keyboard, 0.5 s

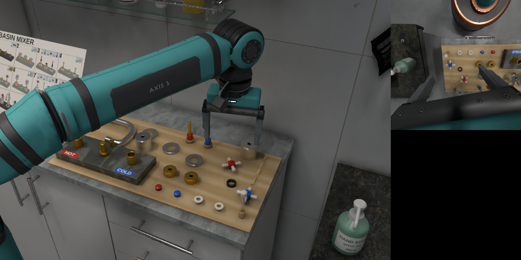R 78 524 707, 0 100 0, -98 0 22, 104. Base. Camera 779, -1 58 81, 100 1 0

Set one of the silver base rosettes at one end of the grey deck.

> a34 f75 w75 e4 x32
